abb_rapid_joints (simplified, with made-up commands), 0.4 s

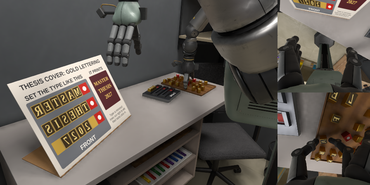R joints -16 130 -35 118 -29 11 -152, 320 -563 885, 0 -7 -100, 2 -100 7, 26, tips 0 -22 145, 23 103 129, 0 21 147, -23 100 131. L joints 145 20 -108 113 -71 48 -87, 408 51 1179, 0 0 -100, 0 -100 0, 126, tips 0 76 145, 23 -74 147, 0 -74 147, -23 -74 147. Torso joints 718. Base. Camera 147 613 1316, 35 -85 -39, -92 -38 1
T_ROB_R: MoveAbsJ [-16.2,130.3,-34.5,118.3,-29.2,10.6,-152.3], v10, fine, tool0;
T_ROB_R: g_MoveTo 25.6;
T_ROB_R: Set_thumb [0.0,-22.4,144.7];
T_ROB_R: Set_index [23.0,102.6,129.0];
T_ROB_R: Set_middle [0.0,20.9,146.8];
T_ROB_R: Set_ring [-23.0,100.5,131.1];
T_ROB_L: MoveAbsJ [145.2,19.7,-108.2,112.8,-70.6,48.2,-87.0], v10, fine, tool0;
T_ROB_L: g_MoveTo 126.1;
T_ROB_L: Set_thumb [0.0,75.7,144.9];
T_ROB_L: Set_index [23.0,-74.0,146.6];
T_ROB_L: Set_middle [0.0,-74.0,146.6];
T_ROB_L: Set_ring [-23.0,-74.0,146.6];
Set_torso [717.6];
Set_base [0.0,0.0,0.0];

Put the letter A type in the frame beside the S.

T_ROB_R: MoveAbsJ [-16.2,130.3,-34.6,118.2,-29.1,10.6,-152.4], v10, fine, tool0;
T_ROB_R: g_MoveTo 1.4;
T_ROB_R: Set_thumb [0.0,-15.5,144.7];
T_ROB_R: Set_index [23.0,102.7,128.9];
T_ROB_R: Set_middle [0.0,10.8,146.9];
T_ROB_R: Set_ring [-23.0,102.7,129.0];
Set_base [0.0,0.1,0.0];
